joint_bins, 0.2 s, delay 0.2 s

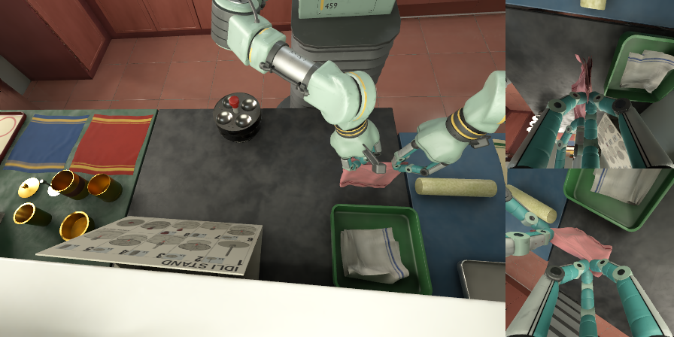R joints 105 13 -105 70 -85 83 -59, 581 14 168, -1 31 -95, -6 -95 -31, 0, tips 0 -9 147, 7 3 147, -7 -1 145. L joints 111 26 -117 76 -75 77 54, 592 109 169, 2 -32 -95, 80 57 -18, 0, tips 0 6 147, 6 -8 149, -7 -2 148. Torso joints 256. Base. Camera 894 -147 751, -43 -14 -89, -9 99 -12

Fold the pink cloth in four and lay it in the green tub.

128 128 128 128 128 128 127 42 128 128 128 128 128 128 128 128 128 128 128 128 128 128 128 128 15 128 129 130 130 127 130 126 127 130 128 128 128 128
